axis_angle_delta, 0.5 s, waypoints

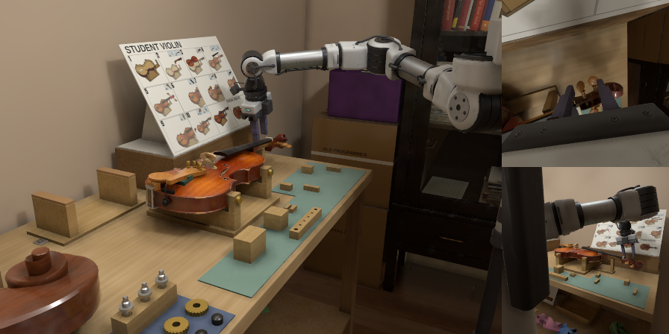R 810 -228 100, -4 -23 -97, -14 -96 23, 42. Base. Camera 362 1058 464, 33 -89 -33, -94 -35 0

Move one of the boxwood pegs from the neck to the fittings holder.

position: 0.1 1.0 -1.2; rotation: -0.98 0.17 0.00 13.1; gripper: 3.0
base: 0.0 0.0 0.0
